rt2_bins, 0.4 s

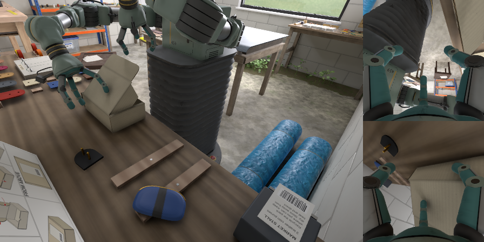R 586 42 900, -13 55 -82, -84 -50 -20, 124, tips 0 -70 147, 61 35 147, -60 35 147. L 343 11 1036, -31 -25 -92, 95 -5 -31, 94, tips 0 55 147, 48 -27 147, -48 -27 147. Base. Camera 768 664 1242, -59 -55 -59, -71 70 6

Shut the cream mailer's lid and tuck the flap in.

0 128 128 128 128 128 128 34 128 128 128 128 128 128 128 128 128 131 122 124 131 143 130 85 128 128 128 128 128 128 128 128 128 128 128 128
